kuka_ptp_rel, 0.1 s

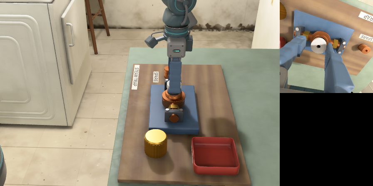R joints -24 50 77 0 53 21, 632 274 113, -1 0 -100, -6 100 0, 54. Torso joints 302. Base. Camera 643 -634 691, -10 82 -57, 99 11 -2

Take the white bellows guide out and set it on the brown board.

GRIP(35.7)
